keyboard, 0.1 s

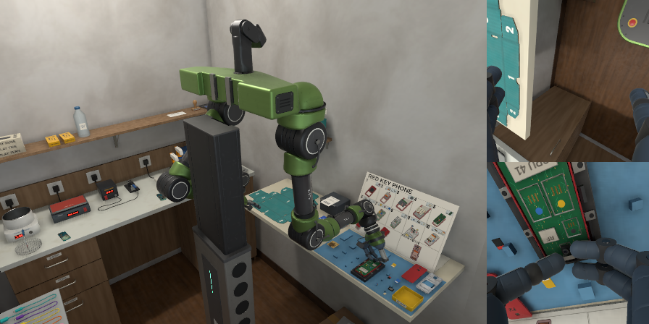R 511 1003 1126, 13 99 0, -40 5 92, 5, tips 0 -12 129, 12 11 131, -12 11 131. L -32 921 1382, 33 89 30, -66 45 -60, 126, tips 0 75 145, 12 -74 147, -12 -74 147. Base. Camera 1931, -2 41 91, 100 6 0

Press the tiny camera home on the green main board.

R> a3 r2 w3 i1 j3 z9
